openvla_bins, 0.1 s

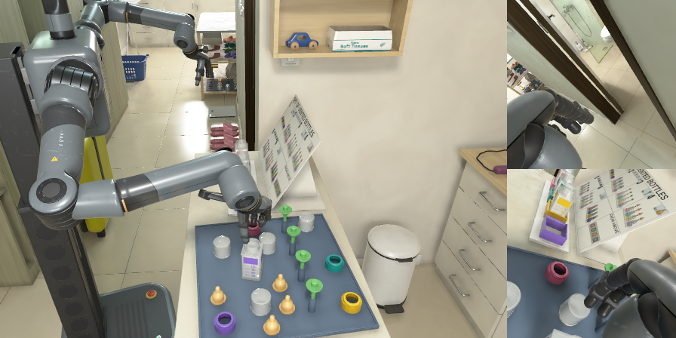R -4 155 994, 0 86 51, 40 -47 79, 55, tips 16 11 124, 27 83 125, 6 83 125, -13 40 66. L -215 -389 1664, 0 86 51, -35 48 -81, 96, tips 17 13 122, 29 -106 123, 6 -107 125, -18 -107 121. Camera 1627, 0 -86 -51

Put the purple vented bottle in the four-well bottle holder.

128 131 127 128 128 128 146 128 128 128 128 128 128 128 128 128 128 128 128 128 128 128 128 128 128 255 128 128 128 128 128 128 128 128 128 128 128 128
